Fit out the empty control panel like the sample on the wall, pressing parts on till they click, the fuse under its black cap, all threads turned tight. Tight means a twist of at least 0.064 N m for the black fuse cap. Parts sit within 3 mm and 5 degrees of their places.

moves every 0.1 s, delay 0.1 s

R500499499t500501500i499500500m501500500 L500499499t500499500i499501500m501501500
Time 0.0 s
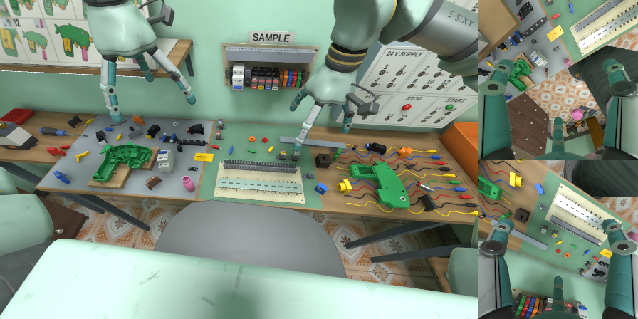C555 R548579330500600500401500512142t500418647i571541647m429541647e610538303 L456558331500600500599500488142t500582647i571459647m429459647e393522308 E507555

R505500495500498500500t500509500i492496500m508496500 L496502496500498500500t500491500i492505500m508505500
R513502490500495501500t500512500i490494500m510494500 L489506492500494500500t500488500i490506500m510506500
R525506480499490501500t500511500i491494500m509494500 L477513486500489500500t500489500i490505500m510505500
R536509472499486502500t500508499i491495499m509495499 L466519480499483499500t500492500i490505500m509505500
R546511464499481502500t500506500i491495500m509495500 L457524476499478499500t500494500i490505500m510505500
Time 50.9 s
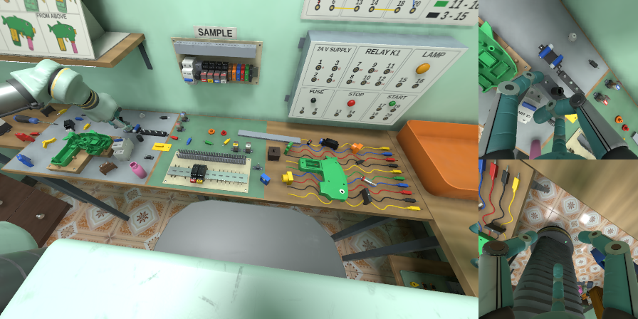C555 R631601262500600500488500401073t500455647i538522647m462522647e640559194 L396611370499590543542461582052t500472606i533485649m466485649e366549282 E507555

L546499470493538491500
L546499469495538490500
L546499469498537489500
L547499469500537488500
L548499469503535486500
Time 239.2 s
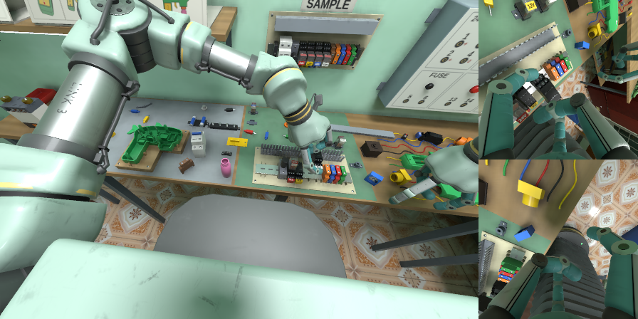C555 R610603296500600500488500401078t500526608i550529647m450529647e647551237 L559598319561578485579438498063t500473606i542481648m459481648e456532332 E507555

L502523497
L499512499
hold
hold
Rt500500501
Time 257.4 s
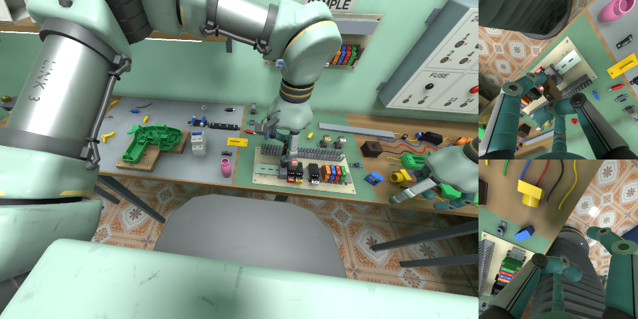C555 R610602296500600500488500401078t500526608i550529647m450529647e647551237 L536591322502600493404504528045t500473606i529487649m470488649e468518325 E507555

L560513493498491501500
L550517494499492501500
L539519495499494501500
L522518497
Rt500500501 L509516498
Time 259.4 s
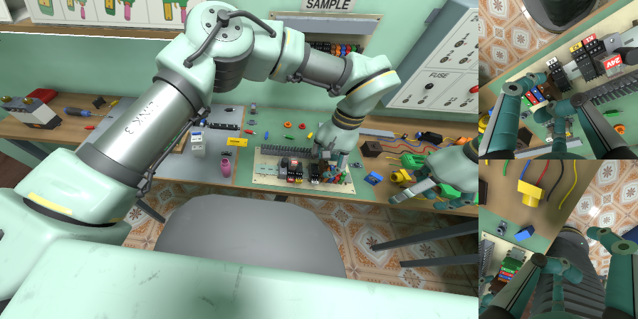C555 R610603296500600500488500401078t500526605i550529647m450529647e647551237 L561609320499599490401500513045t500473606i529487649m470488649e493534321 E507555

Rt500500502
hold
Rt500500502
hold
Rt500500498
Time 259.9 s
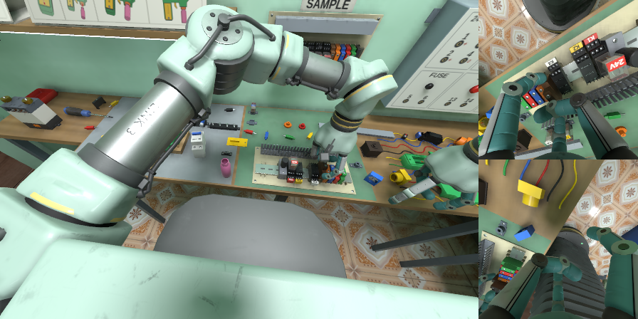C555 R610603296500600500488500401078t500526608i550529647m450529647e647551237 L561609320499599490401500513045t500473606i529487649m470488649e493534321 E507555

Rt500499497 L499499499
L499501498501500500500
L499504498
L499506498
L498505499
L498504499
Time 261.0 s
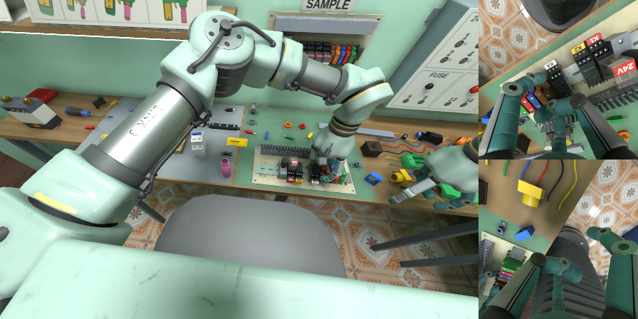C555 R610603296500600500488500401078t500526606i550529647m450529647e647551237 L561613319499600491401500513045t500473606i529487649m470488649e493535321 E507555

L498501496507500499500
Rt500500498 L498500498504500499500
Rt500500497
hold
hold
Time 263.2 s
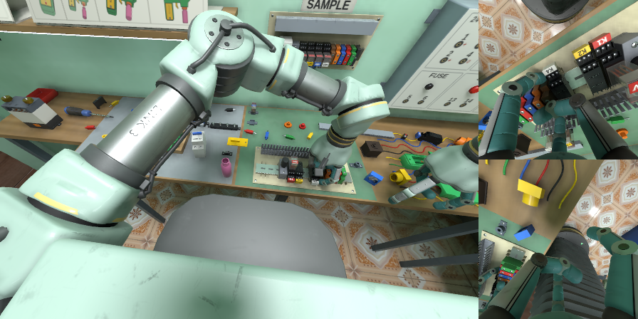C555 R610603296500600500488500401078t500526605i550529647m450529647e647551237 L561616319501600500401501513045t500472606i530488649m471488649e493535321 E507555

hold
Rt500500502 Lt500503502
Lt500498497i510494500m490494500
Rt500500502 L499501499500500501500t500497495i515492500m485492500
Rt500500501 L499501499t500496496i515492500m485492500
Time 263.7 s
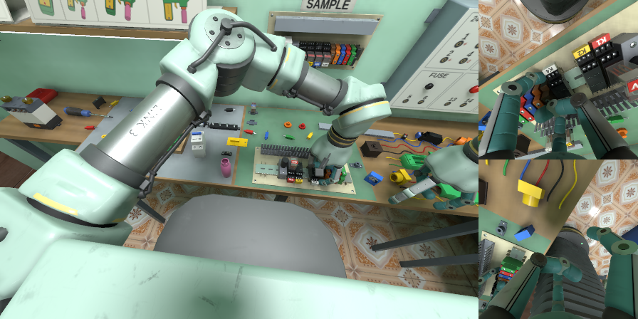C555 R610602296500600500488500401078t500526607i550529647m450529647e647551237 L561616319501600500401501513054t500472605i535484649m465485649e494535321 E507555

Rt500500498 Li509495500m491495500
Lt500500499i499500500m501500500
Lt500502503i495501499m505501499
Li494500498m505500498
Li496499498m504498498
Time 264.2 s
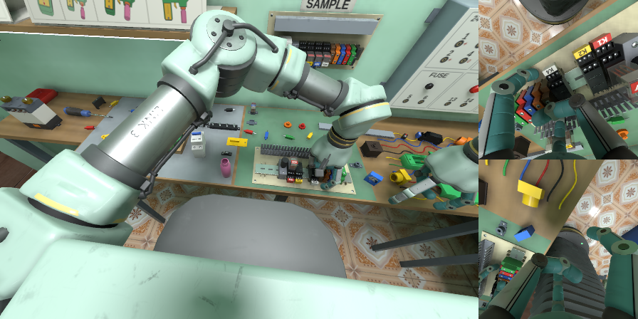C555 R610602296500600500487500401078t500526605i550529647m450529647e647551237 L561617319500600500401500513061t500472604i539481649m461481648e494535321 E507555

Lt500501502i498498499
Lt500502504
Rt500500501 Lt500504504
Lt500505504
Lt500505503
Rt500500502 Lt500503503
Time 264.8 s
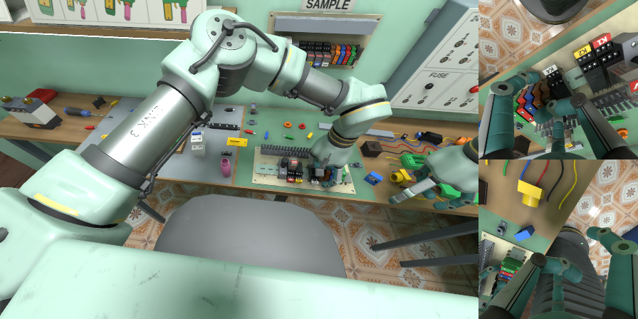C555 R610603296500600500488500401078t500526606i550529647m450529647e647551237 L561616319500600500401500513057t500474606i537479648m463479647e494535321 E507555

R500498501 L498497499t500500503
R507495506501501500500t500500501 L498488499t500497503
R517492513502502499500t500500498 L496476499t500495499
R529490524504504499500t500500497 L485463501501503499500
R538490533506506498500 L469456503501507499500t500499497i501499499
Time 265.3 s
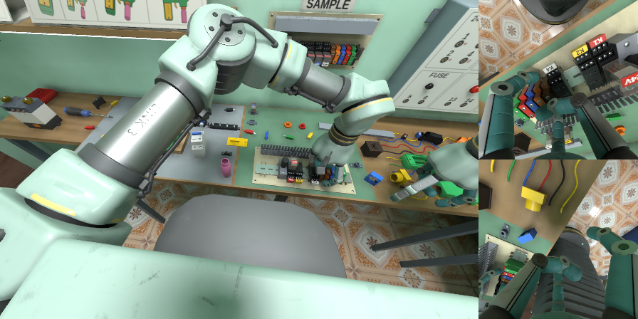C555 R613601299500600501486501401078t500526607i550529647m450529647e647550237 L560611319500600500401500513059t500472607i537479648m463479647e491530320 E507555

R545492541509508497500 L449460505501511498500t500501500
R549494545511509495500 L436467506501514498500
R551495547513509495500 L428477505501517499500
R552495547514510495500 L426482504500519500500m500499499
R553496546514510495500t500500501 L426487501500521501500
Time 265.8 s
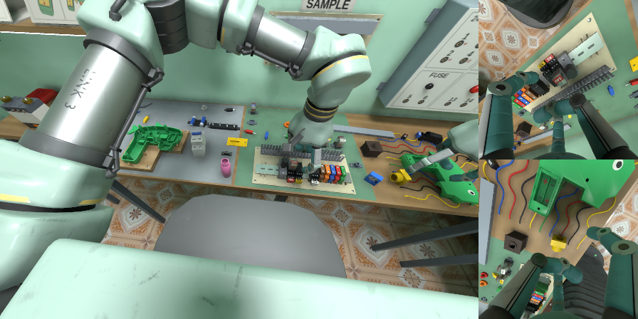C555 R635599319506599516474516405078t500526605i550529647m450529647e646550242 L536597321503600502405502532060t500472606i538478647m463479647e463517326 E507555

R553497546514511495500 L426490500500523501500
R552500546514510495500t500500502 L426493499500525502500
R550503546514509495500e495501525 L426494499499525502500
R547508544513508495500t500500502e494502527 L427494498499525502500
R542511540511507495500t500500501 L428493498499526501500
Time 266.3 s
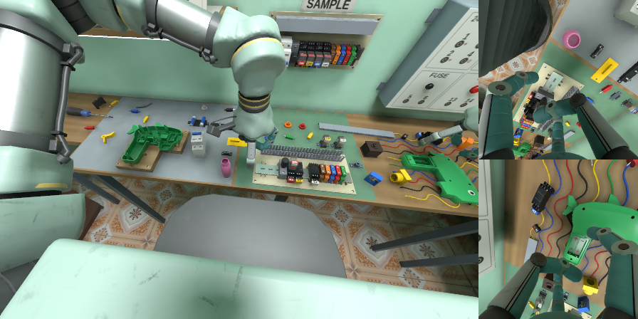C555 R659599341515593533462537415078t500526607i550529647m450529647e645550252 L503593322503600501423501564060t500472606i538478647m463478646e431513324 E507555

R535511533509505495500t500500498 L428493498500526501500
R527511526507504496500 L428494498500526501500
R518510519 L428494498500526501500e436503467
R511509512503501499500 L428494498499526502500e437504462
R504505506502500499500 L427493499500525501500e439507456
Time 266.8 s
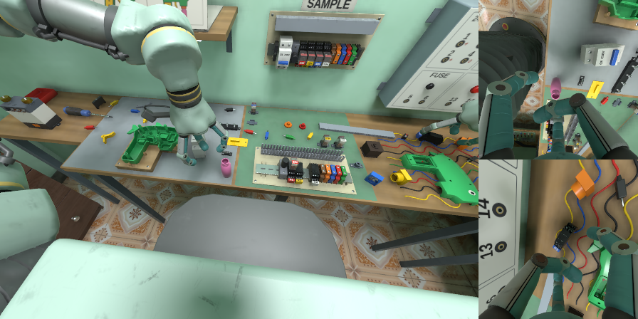C555 R673604353522588541459547422078t500526605i550529647m450529647e643552260 L475590321502600500451501587060t500472606i538478647m463478646e405514313 E507555

L427493499500524501500
L426493498500523501500
Rt500500501 L426494498500522501500e448527450
L427494498501520501500e452538451
L430494498501518502500e459542455
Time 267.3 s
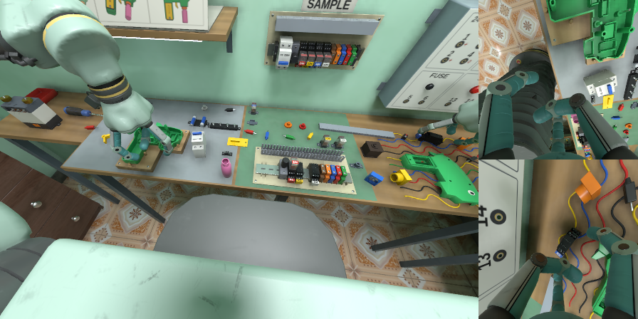C555 R674606355523587543459549423078t500526606i550529647m450529647e642553262 L439588321502600499489501599060t500472606i538478647m463478646e373525286 E507555

Rt500500502 L437494498501515502500e469539461
L447493498501512502500e479530469
Rt500500501 L459494499500509502500e486522478
Rt500500498 L470495499500506502500
R500499499t500500497 L482497500
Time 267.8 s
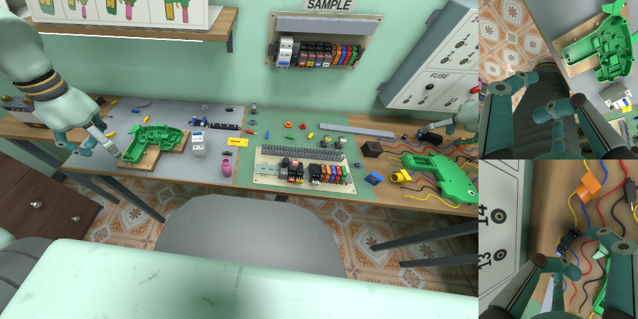C555 R674606355523587543459549423078t500526608i550529647m450529647e643553262 L415586320501600500510500599060t500472606i538478647m463478646e363539272 E507555

hold
hold
hold
L500499499500500500500
Rt500500501
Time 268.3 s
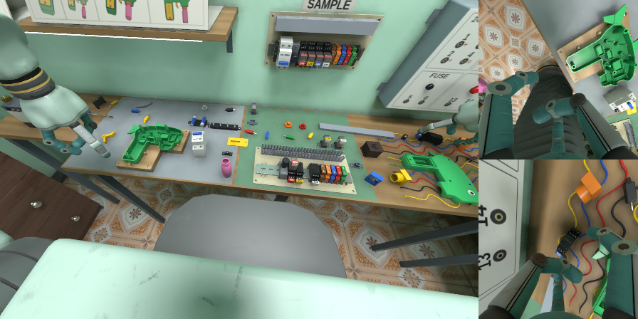C555 R674606355523587543459549423078t500526605i550529647m450529647e642553262 L411585320500600500512500599060t500472606i538478647m463478646e362540271 E507555

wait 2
R499498499t500500502
hold
Rt500500502
hold
Rt500500498
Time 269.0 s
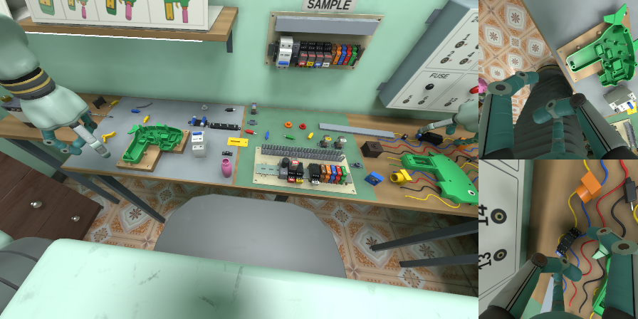C555 R674606355523587543459549423078t500526608i550529647m450529647e642553262 L412585320500600500512500599060t500472606i538478647m463478646e362540271 E507555

Rt500499497
R500505503
R501515508500501500500
R502522512
R504523511
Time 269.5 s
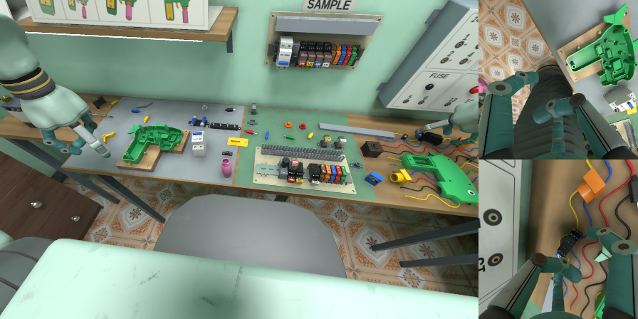C555 R675609357523587543459548423078t500525605i550529647m450529647e642554264 L412585320500600500512500599060t500472606i538478647m463478646e362540271 E507555

R504516508
Rt500501501
hold
hold
Rt500500502
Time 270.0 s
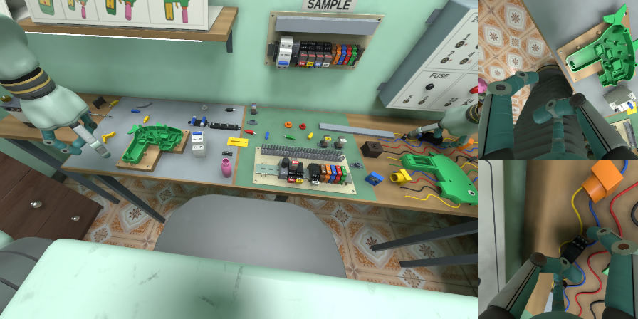C555 R676615360523588542458548423078t500526606i550529647m450529647e640557268 L412585320500600500512500599060t500472606i538478647m463478646e362540271 E507555

Ri498499500m502500500
Ri482490500m518490500
Rt500500498
Rt500500497m514492499
Ri484493498m515493498
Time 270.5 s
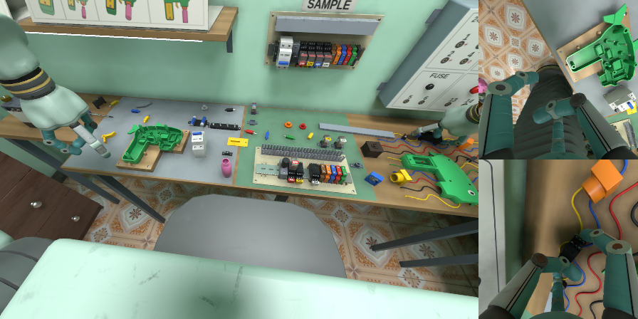C555 R676615360523587543458548423064t500526606i542521647m458521648e640557268 L412585320500600500512500599060t500472606i538478647m463478646e362540271 E507555

Ri481493497m518494497
Ri481494497
Ri482496497m518497497
hold
Rt500500501i482498497
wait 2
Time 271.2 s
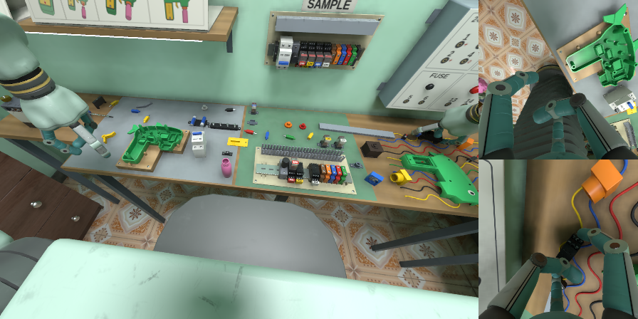C555 R676615360523587543458548423062t500526605i541519648m458519648e640557268 L412585320500600500512500599060t500472606i538478647m463478646e362540271 E507555

hold
hold
R499497499
R499490499
R497482497
R492470490500499500500
